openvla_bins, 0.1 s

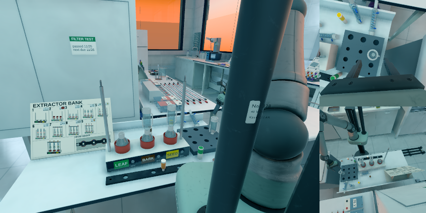R 361 27 957, -20 77 61, 84 -19 51, 66. Base. Camera 569, 1 -93 -36

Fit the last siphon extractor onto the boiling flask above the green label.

125 137 136 128 128 128 152 128 128 128
